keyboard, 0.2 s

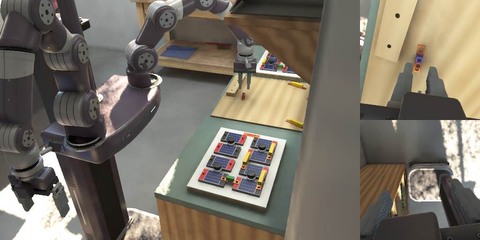R -382 623 572, 1 100 1, -97 0 24, 94. L 238 714 1314, 0 100 0, 98 0 -22, 25. Base. Camera 782, -4 56 83, 100 7 0

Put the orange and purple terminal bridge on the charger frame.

L> f1 s2
